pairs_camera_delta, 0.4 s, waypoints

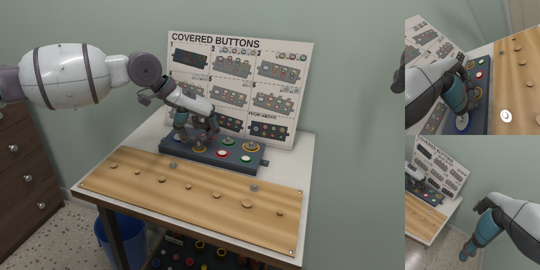R 273 -38 343, 1 83 56, 34 -53 78, 119, tips 21 -14 152, 30 130 154, 6 130 155. L -9 18 778, 8 83 56, -99 13 -5, 0, tips 24 -44 133, 27 -69 136, 9 -55 79. Camera 486, -1 -83 -55

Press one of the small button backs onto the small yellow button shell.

R: position x=+0 y=+0 z=+0 | L: position x=+1 y=+5 z=+4 thumb thumb_x=+1 thumb_y=-10 thumb_z=-5 index index_x=+2 index_y=+10 index_z=-6 middle middle_x=+0 middle_y=+0 middle_z=+0
